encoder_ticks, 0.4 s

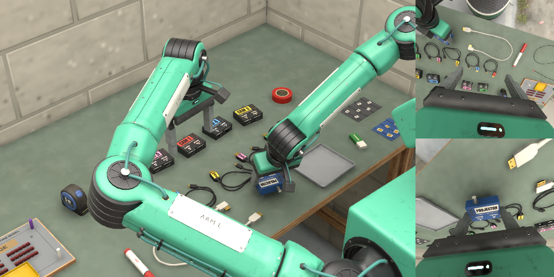R joints 109 17 -122 109 -106 67 -67, 579 -59 43, 40 -13 -91, 29 96 -1, 69. L joints 112 34 -96 90 -69 97 -116, 605 159 264, -4 -1 -100, -14 99 -1, 100. Torso joints 590. Camera -372 839 1209, 63 -47 -62, -61 -79 -2
3292,2241,655,3293,843,2815,1286,69,3327,2432,952,3074,1259,3149,733,100,590

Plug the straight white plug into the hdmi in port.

3298,2276,649,3327,805,2750,1145,59,3302,2441,945,3099,1304,3116,933,38,590
